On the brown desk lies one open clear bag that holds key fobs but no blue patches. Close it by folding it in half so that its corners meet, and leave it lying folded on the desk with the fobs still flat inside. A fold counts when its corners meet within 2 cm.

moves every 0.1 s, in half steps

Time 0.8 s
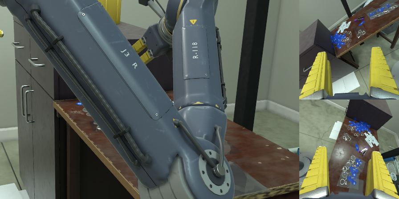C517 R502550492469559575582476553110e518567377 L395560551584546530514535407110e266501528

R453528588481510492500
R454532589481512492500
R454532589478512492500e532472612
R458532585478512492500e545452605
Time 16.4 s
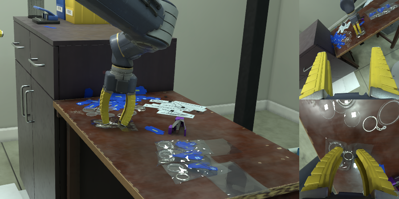C517 R480612559489599498597511522035e504527480 L395560551584546530514535407110e266501528

hold
hold
hold
hold
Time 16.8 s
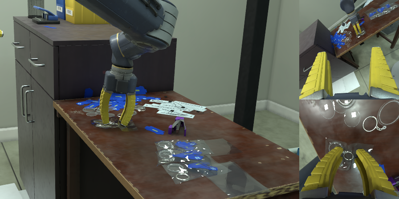C517 R480612559489599498597511522035e504527480 L395560551584546530514535407110e266501528

hold
hold
hold
hold
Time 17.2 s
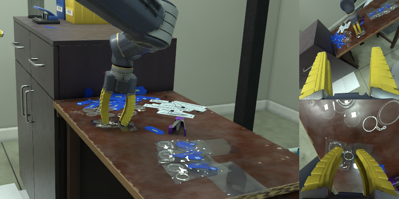C517 R480612559489599498597511522035e504527480 L395560551584546530514535407110e266501528

hold
hold
hold
hold
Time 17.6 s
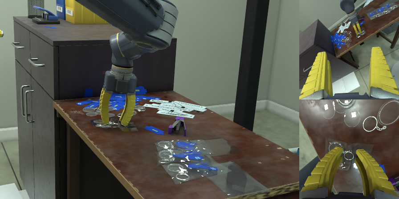C517 R480612559489599498597511522035e504527480 L395560551584546530514535407110e266501528

hold
hold
hold
hold
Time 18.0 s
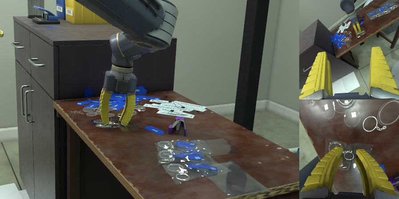C517 R480612559489599498597511522035e504527480 L395560551584546530514535407110e266501528

hold
hold
hold
hold
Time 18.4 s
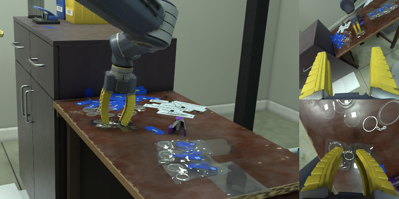C517 R480612559489599498597511522035e504527480 L395560551584546530514535407110e266501528

hold
hold
hold
hold
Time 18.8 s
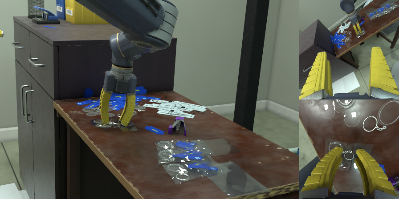C517 R480612559489599498597511522035e504527480 L395560551584546530514535407110e266501528

hold
hold
hold
hold
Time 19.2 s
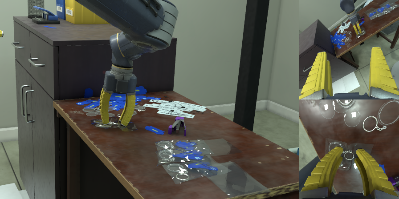C517 R480612559489599498597511522035e504527480 L395560551584546530514535407110e266501528

hold
hold
hold
hold
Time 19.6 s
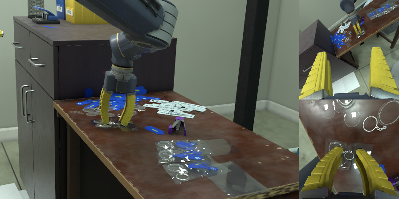C517 R480612559489599498597511522035e504527480 L395560551584546530514535407110e266501528

hold
hold
hold
hold
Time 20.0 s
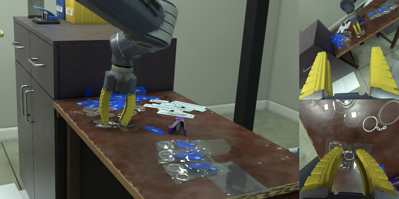C517 R480612559489599498597511522035e504527480 L395560551584546530514535407110e266501528

hold
hold
hold
hold
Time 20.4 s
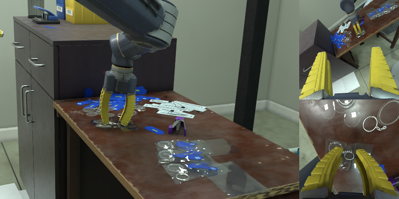C517 R480612559489599498597511522035e504527480 L395560551584546530514535407110e266501528

hold
hold
hold
hold
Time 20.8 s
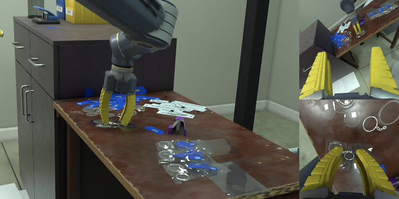C517 R480612559489599498597511522035e504527480 L395560551584546530514535407110e266501528

hold
hold
hold
hold
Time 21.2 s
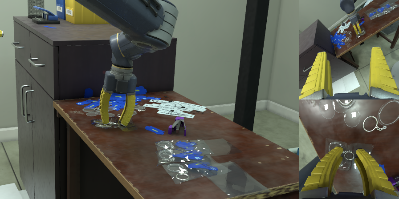C517 R480612559489599498597511522035e504527480 L395560551584546530514535407110e266501528

hold
hold
hold
hold
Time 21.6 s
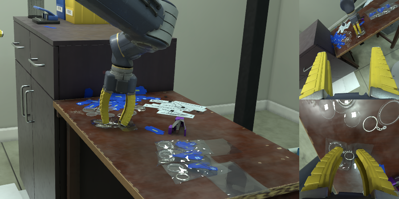C517 R480612559489599498597511522035e504527480 L395560551584546530514535407110e266501528

hold
hold
hold
hold
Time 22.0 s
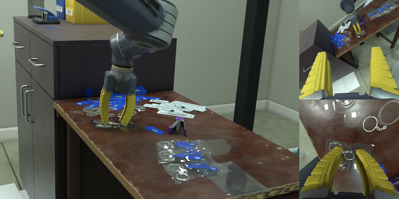C517 R480612559489599498597511522035e504527480 L395560551584546530514535407110e266501528

hold
hold
hold
hold
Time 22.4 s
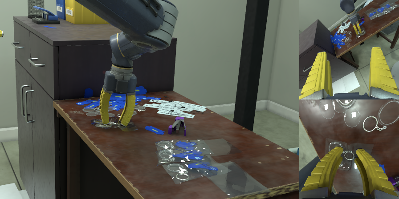C517 R480612559489599498597511522035e504527480 L395560551584546530514535407110e266501528

hold
hold
hold
hold
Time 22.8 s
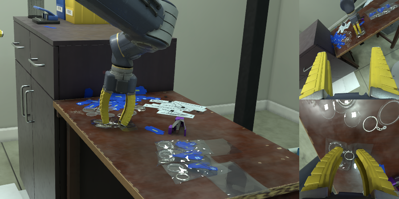C517 R480612559489599498597511522035e504527480 L395560551584546530514535407110e266501528

hold
hold
hold
hold
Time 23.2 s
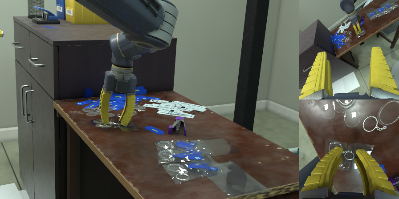C517 R480612559489599498597511522035e504527480 L395560551584546530514535407110e266501528

hold
hold
hold
hold
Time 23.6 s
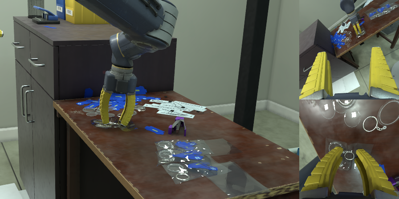C517 R480612559489599498597511522035e504527480 L395560551584546530514535407110e266501528

hold
hold
hold
hold
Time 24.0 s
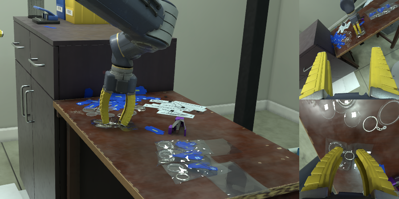C517 R480612559489599498597511522035e504527480 L395560551584546530514535407110e266501528

hold
hold
hold
hold
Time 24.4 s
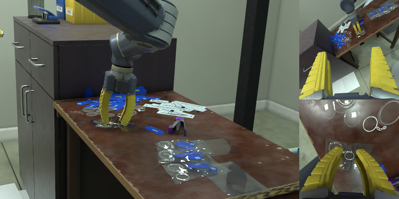C517 R480612559489599498597511522035e504527480 L395560551584546530514535407110e266501528

hold
hold
hold
hold
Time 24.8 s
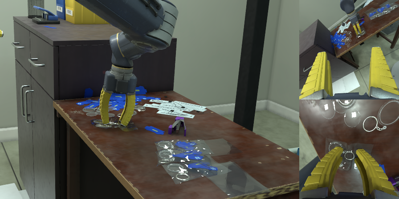C517 R480612559489599498597511522035e504527480 L395560551584546530514535407110e266501528

hold
hold
hold
hold
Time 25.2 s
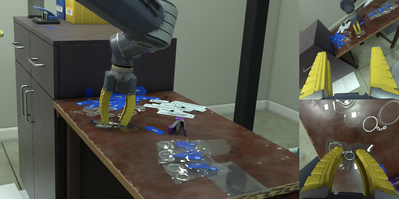C517 R480612559489599498597511522035e504527480 L395560551584546530514535407110e266501528

hold
hold
hold
hold
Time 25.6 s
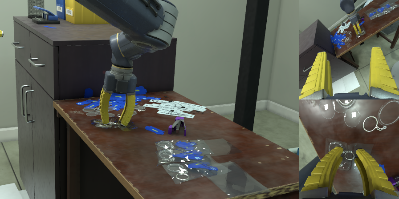C517 R480612559489599498597511522035e504527480 L395560551584546530514535407110e266501528

hold
hold
hold
hold
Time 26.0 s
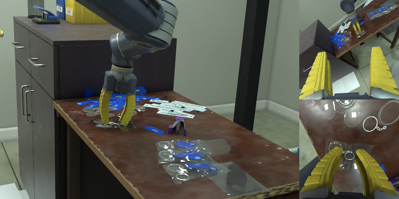C517 R480612559489599498597511522035e504527480 L395560551584546530514535407110e266501528

hold
hold
hold
hold
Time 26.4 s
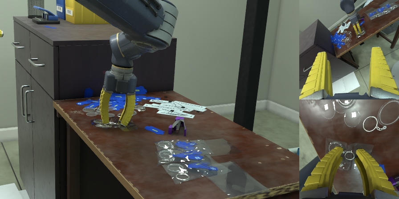C517 R480612559489599498597511522035e504527480 L395560551584546530514535407110e266501528

hold
hold
hold
R500496500502500486500
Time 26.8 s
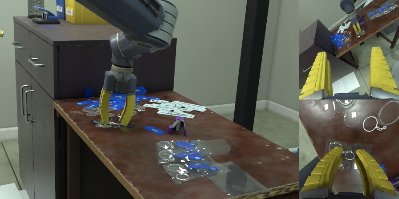C517 R480612559489599498597511522035e504527480 L395560551584546530514535407110e266501528

R501494498505500473492
R498496499505498478494
hold
hold
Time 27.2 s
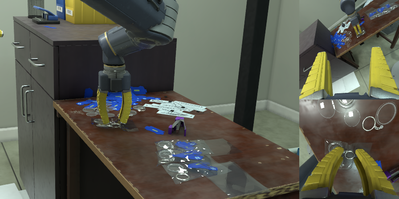C517 R480611559502600500597498523031e505525481 L395560551584546530514535407110e266501528

hold
hold
R500500500
hold
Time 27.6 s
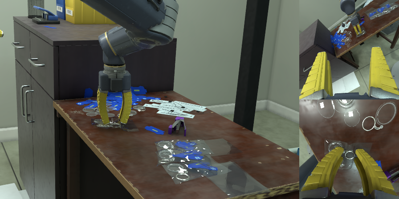C517 R480611559502600500597498523032e505525481 L395560551584546530514535407110e266501528

hold
hold
R500500500500500500492
R498502499500500500486
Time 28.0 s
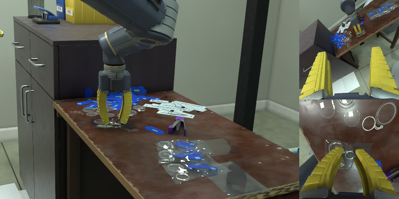C517 R480611559502600500597498523032e505525481 L395560551584546530514535407110e266501528

R497502500
R496502499499500502500
R496502499500500503500
R497502500499500504500
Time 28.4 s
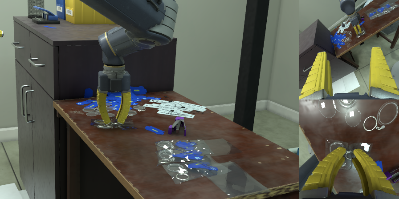C517 R479611558501600500597499523020e505525481 L395560551584546530514535407110e266501528

hold
hold
hold
hold
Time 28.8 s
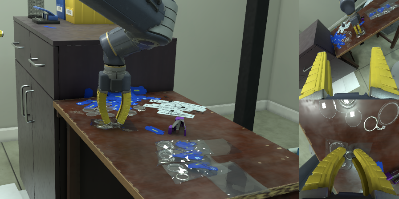C517 R479612558499600499597501523020e505525481 L395560551584546530514535407110e266501528

hold
hold
hold
hold
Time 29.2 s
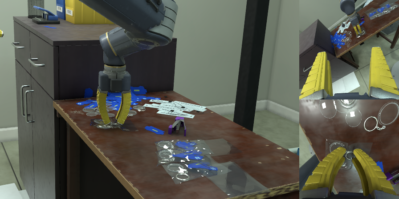C517 R479612558499600499597501523020e505525481 L395560551584546530514535407110e266501528

R498502499502500501491
R498502499502502501490
R500502500502502501490
R500502500
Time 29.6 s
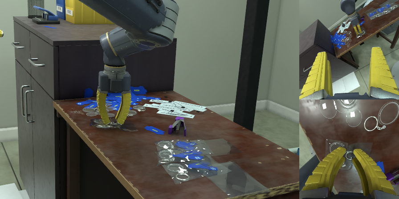C517 R479612558499600500598501522018e505525480 L395560551584546530514535407110e266501528

R500502500499500502491
R500502500499500502494
R500502500499500502495
hold
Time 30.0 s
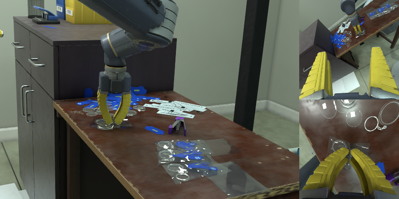C517 R479612558497600500598503522002e505526480 L395560551584546530514535407110e266501528

hold
hold
hold
hold
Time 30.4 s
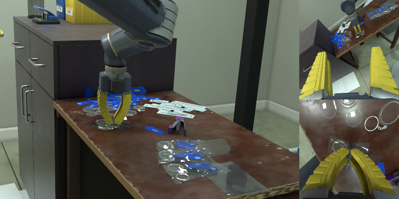C517 R479612558497600499598503522002e505526480 L395560551584546530514535407110e266501528

hold
R500490500502500501500
R498480499500500503500
R496462499499500504500
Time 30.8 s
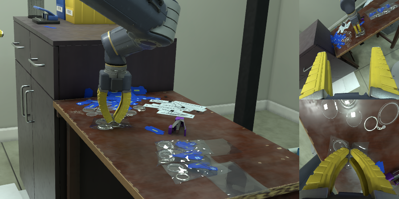C517 R479610558497600500597503522002e506525480 L395560551584546530514535407110e266501528

R493448499498500509500
R484442497497500510500
R475448495497500510500
R470460493497500510500
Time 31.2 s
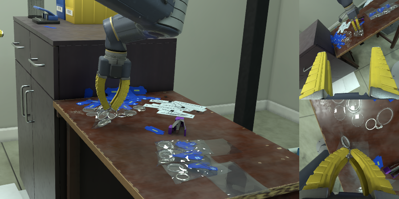C517 R476599558490600498597510522002e510519480 L395560551584546530514535407110e266501528

R474472494498500509500
R484488494
hold
R498500499499500502500
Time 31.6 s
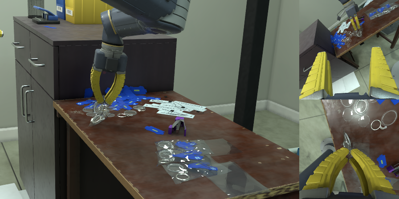C517 R472596557487599498597513522002e511518480 L395560551584546530514535407110e266501528

hold
R499500502
hold
hold
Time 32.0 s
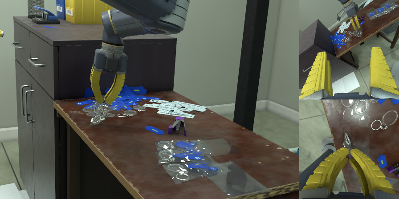C517 R472596557486599497597514522002e511518480 L395560551584546530514535407110e266501528

hold
hold
hold
hold
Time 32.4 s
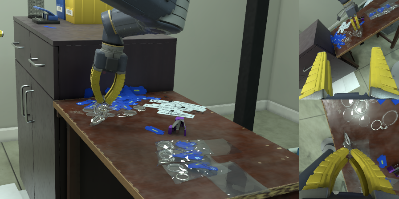C517 R472596557486599497597514522002e511518480 L395560551584546530514535407110e266501528

hold
hold
hold
hold
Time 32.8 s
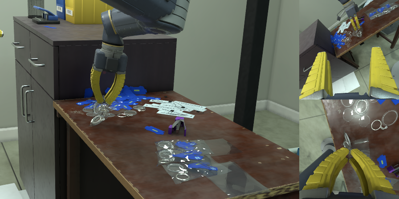C517 R472596557486599497597514522002e511518480 L395560551584546530514535407110e266501528

hold
R500498500
R500488497500498503500
R497476495499494504500
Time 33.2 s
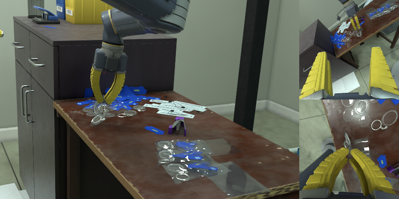C517 R472595556486599497596515522002e511518480 L395560551584546530514535407110e266501528

R492466491496490507500
R486460486497488510500
R486466483497490510500
R487476484496492507500
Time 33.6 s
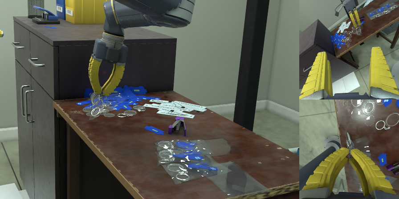C517 R470587554480598494593521529002e514514479 L395560551584546530514535407110e266501528

R492488491498494506500
hold
hold
hold
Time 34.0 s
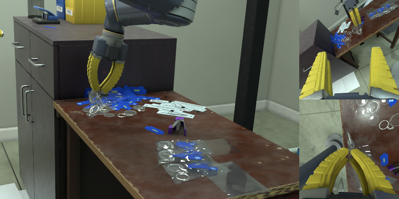C517 R469586552478597493592523531002e515514478 L395560551584546530514535407110e266501528

hold
hold
hold
hold
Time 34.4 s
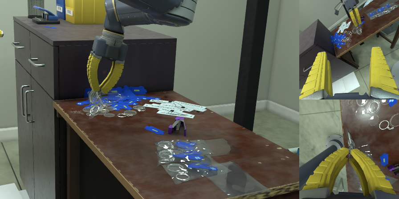C517 R469586552478597493592524531002e515514479 L395560551584546530514535407110e266501528

hold
R486498491
R473496480500498500500
R457496470
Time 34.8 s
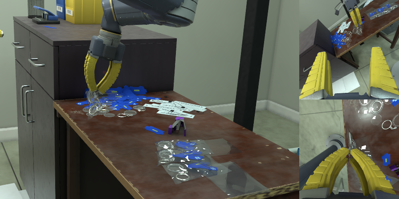C517 R466585551478597493592523532002e516514478 L395560551584546530514535407110e266501528

R448496462499496502500e502516491
R441502459497494503500
R439510457497494503500
R442520460497496503500
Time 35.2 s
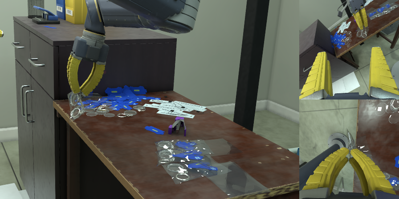C517 R454586542477597491591525535002e516518477 L395560551584546530514535407110e266501528

R445530462499494504500
R453544469499494504500
R461554475497494503500
R471564481497494503500
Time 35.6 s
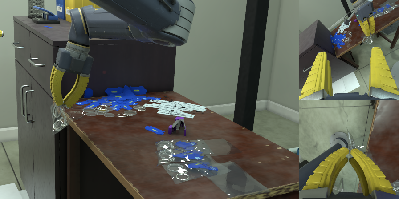C517 R444594535475596489588527538002e512525476 L395560551584546530514535407110e266501528

R482568487499494504500
R492572494499494504500
R498570499500494503500
R502556501500496503500
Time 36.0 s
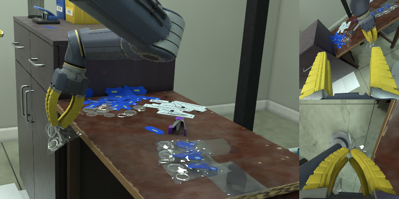C517 R442609534473595487586530542002e507533474 L395560551584546530514535407110e266501528

R503540500
R503520503500498500500
R500506500
hold
